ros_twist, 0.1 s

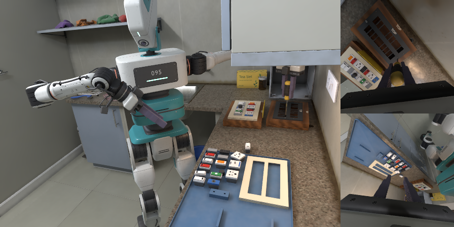R 421 -59 284, 0 67 -75, -100 0 0, 46. L 213 673 179, 0 0 -100, 95 30 0, 29. Base. Camera 1238 -209 666, -90 21 -39, 27 96 -11

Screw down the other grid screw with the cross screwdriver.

right_twist: {linear: {x: 0.000, y: 0.000, z: 0.000}, angular: {x: 0.00, y: 0.00, z: 0.00}}
right_gripper: {position: 0.046}
left_twist: {linear: {x: 0.000, y: 0.000, z: 0.044}, angular: {x: 0.00, y: 0.00, z: 0.04}}
left_gripper: {position: 0.000}
cmd_vel: {linear: {x: 0.000, y: 0.000}, angular: {z: 0.00}}
